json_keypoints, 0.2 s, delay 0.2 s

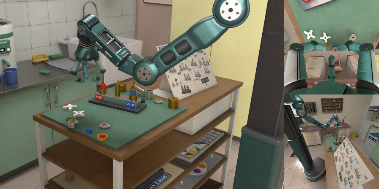R 567 190 167, 0 0 -100, -89 45 0, 34, tips 0 -25 136, 22 13 137, -22 13 137. Base. Camera -417 900 568, 65 -68 -35, -71 -70 4
{"arm": {"points": [567.3, 190.7, 287.1, 591.0, 178.2, 167.1, 542.6, 202.4, 167.2], "thumb": [0.0, -25.4, 136.2], "index": [21.9, 12.7, 136.9], "middle": [-22.0, 12.7, 136.7]}, "base": [0.0, 0.0, 0.000]}

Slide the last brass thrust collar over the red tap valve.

{"arm": {"points": [587.1, 261.1, 277.8, 611.5, 249.2, 157.8, 562.9, 273.5, 157.8], "thumb": [0.0, -25.5, 136.9], "index": [22.2, 12.8, 137.1], "middle": [-22.0, 12.6, 136.8]}}
